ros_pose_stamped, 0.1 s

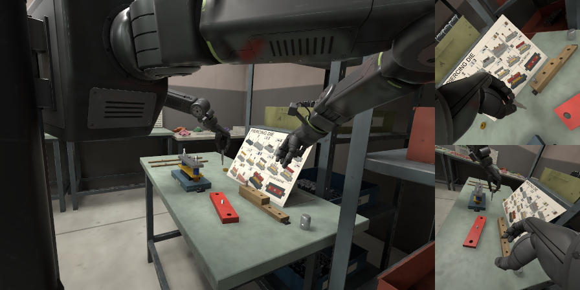R 423 -259 230, -21 31 -93, 82 57 0, 40, tips 12 13 105, 20 65 106, 5 66 106, -8 34 55, -17 33 50. L 569 71 193, 1 -1 -100, -83 56 -1, 7, tips 13 -28 105, 20 -49 105, 6 -46 105, -8 -35 49, -18 -34 44. Base. Camera -130 -477 372, 76 63 -18, 64 -77 4
right_pose: {position: {x: 0.4232, y: -0.2588, z: 0.2302}, orientation: {x: -0.453, y: -0.871, z: -0.089, w: 0.169}}
right_gripper: {position: 0.0399}
right_thumb: {thumb_x: 0.0122, thumb_y: 0.0130, thumb_z: 0.1047}
right_index: {index_x: 0.0203, index_y: 0.0654, index_z: 0.1056}
right_middle: {middle_x: 0.0055, middle_y: 0.0656, middle_z: 0.1056}
right_ring: {ring_x: -0.0080, ring_y: 0.0342, ring_z: 0.0552}
right_little: {little_x: -0.0175, little_y: 0.0328, little_z: 0.0499}
left_pose: {position: {x: 0.5687, y: 0.0708, z: 0.1927}, orientation: {x: -0.467, y: 0.884, z: -0.005, w: 0.001}}
left_gripper: {position: 0.0066}
left_thumb: {thumb_x: 0.0128, thumb_y: -0.0283, thumb_z: 0.1046}
left_index: {index_x: 0.0204, index_y: -0.0489, index_z: 0.1053}
left_middle: {middle_x: 0.0055, middle_y: -0.0461, middle_z: 0.1055}
left_ring: {ring_x: -0.0082, ring_y: -0.0355, ring_z: 0.0485}
left_little: {little_x: -0.0182, little_y: -0.0344, little_z: 0.0443}
base: {forward: 0.0000, left: 0.0000, turn_left: 0.000}

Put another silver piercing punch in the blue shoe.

right_pose: {position: {x: 0.4234, y: -0.2584, z: 0.2302}, orientation: {x: -0.453, y: -0.871, z: -0.089, w: 0.169}}
right_gripper: {position: 0.0402}
right_thumb: {thumb_x: 0.0126, thumb_y: 0.0123, thumb_z: 0.1047}
right_little: {little_x: -0.0173, little_y: 0.0329, little_z: 0.0500}
left_pose: {position: {x: 0.5613, y: 0.1382, z: 0.1992}, orientation: {x: -0.467, y: 0.884, z: -0.002, w: -0.001}}
left_gripper: {position: 0.0000}
left_thumb: {thumb_x: 0.0136, thumb_y: -0.0360, thumb_z: 0.1025}
left_index: {index_x: 0.0193, index_y: -0.0448, index_z: 0.1042}
left_middle: {middle_x: 0.0050, middle_y: -0.0432, middle_z: 0.1044}
left_ring: {ring_x: -0.0083, ring_y: -0.0356, ring_z: 0.0483}
left_little: {little_x: -0.0181, little_y: -0.0344, little_z: 0.0443}
base: {forward: 0.0000, left: -0.0001, turn_left: 0.000}
